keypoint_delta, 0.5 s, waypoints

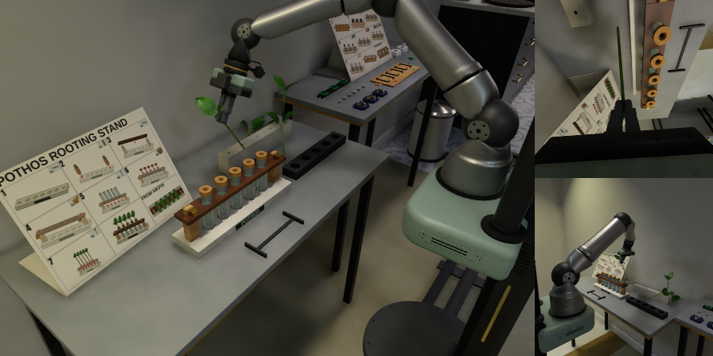R -120 488 992, -30 89 -34, 76 0 -65, 4. Camera 1523, 0 57 82, 100 0 0

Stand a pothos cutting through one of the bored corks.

R559482465447418425441418431
